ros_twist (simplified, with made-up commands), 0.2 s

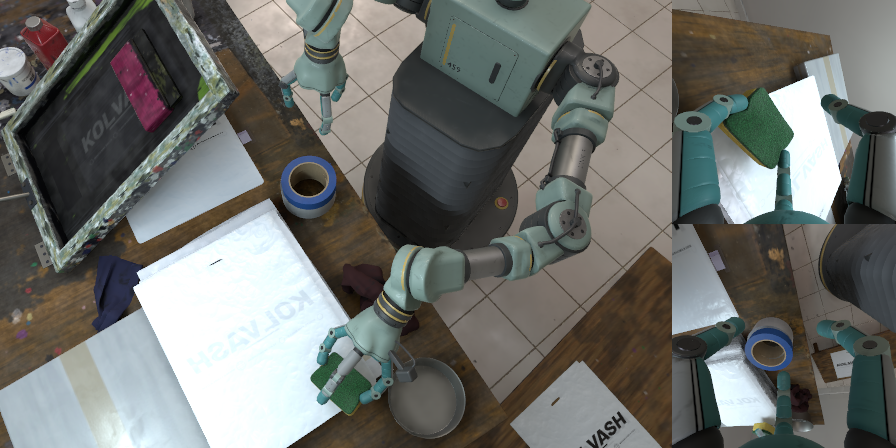R 442 -162 175, 10 -2 -100, -41 91 -6, 88, tips 0 -57 147, 43 25 147, -43 25 147. L 815 203 135, 80 -1 -60, 60 -1 80, 93, tips 0 55 147, 47 -27 146, -47 -28 147. Camera 901 269 1029, -31 -26 -91, -64 77 0

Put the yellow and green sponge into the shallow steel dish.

right_twist: {linear: {x: 0.085, y: 0.110, z: -0.004}, angular: {x: -0.06, y: -0.14, z: 0.65}}
right_gripper: {position: 0.079}
right_thumb: {thumb_x: 0.000, thumb_y: 0.024, thumb_z: 0.000}
right_index: {index_x: 0.000, index_y: 0.000, index_z: 0.000}
right_middle: {middle_x: 0.000, middle_y: 0.000, middle_z: 0.000}
left_twist: {linear: {x: -0.060, y: 0.106, z: 0.003}, angular: {x: -0.01, y: 0.05, z: 0.14}}
left_gripper: {position: 0.090}
left_thumb: {thumb_x: 0.000, thumb_y: 0.000, thumb_z: 0.000}
left_index: {index_x: 0.000, index_y: 0.000, index_z: 0.000}
left_middle: {middle_x: 0.000, middle_y: 0.000, middle_z: 0.000}
